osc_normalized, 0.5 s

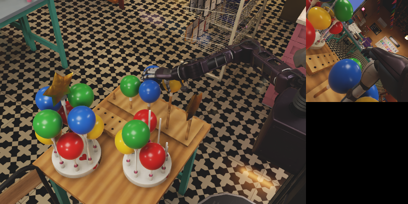R 607 -66 263, 38 6 -92, 85 37 38, 81, tips 12 -28 93, 18 107 93, 3 107 94, -10 108 91, -25 102 73. Base. Camera 110 759 1204, 35 -58 -74, -83 -56 4

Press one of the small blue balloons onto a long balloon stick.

[0.089, 0.008, -0.215, 0.013, 0.007, -0.002, -1.00, 0.009, 0.164, 0.070, -0.001, -0.093, 0.045, -0.003, -0.048, 0.014, 0.000, -0.019, 0.012, 0.006, -0.015, 0.013, 0.000, 0.000, 0.000]
